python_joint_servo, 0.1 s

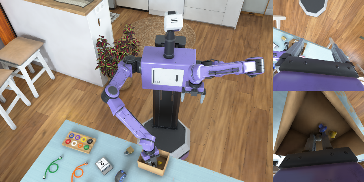R joints 96 18 60 79 -70 -57 40, 593 -41 21, 23 16 -96, -58 81 0, 24. L joints 145 52 74 125 94 116 -149, 326 151 345, 0 0 -100, 0 100 0, 94. Torso joints 729. Base. Camera 1212 30 1375, -66 -14 -74, -16 99 -5
right.servo_j([1.680, 0.319, 1.054, 1.380, -1.222, -1.003, 0.701])
right.gripper.move(0.024)
left.servo_j([2.527, 0.901, 1.292, 2.181, 1.639, 2.033, -2.594])
left.gripper.move(0.094)
torso.move(0.729)
base.move(0.000, 0.000, 0.000)

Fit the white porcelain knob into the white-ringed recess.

right.servo_j([1.687, 0.321, 1.056, 1.383, -1.216, -1.009, 0.702])
right.gripper.move(0.014)
